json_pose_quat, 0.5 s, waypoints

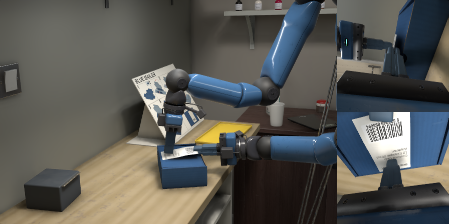R 548 -7 87, 15 2 -99, -17 99 -1, 0. L 457 -20 80, 99 -9 -6, -6 -1 -100, 0. Base. Camera 426 1293 541, 9 -97 -25, -100 -8 -3
{"right": {"position": [0.548, -0.007, 0.087], "rotation": [0.078, -0.086, 0.993, 0.004], "gripper": 0.000}, "left": {"position": [0.457, -0.020, 0.080], "rotation": [0.459, -0.497, 0.533, -0.508], "gripper": 0.000}, "base": [0.000, 0.000, 0.000]}

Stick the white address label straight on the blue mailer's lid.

{"right": {"position": [0.548, -0.005, 0.073], "rotation": [0.075, -0.085, 0.993, 0.007]}, "left": {"position": [0.457, -0.021, 0.081], "rotation": [0.456, -0.500, 0.533, -0.508], "gripper": 0.011}}
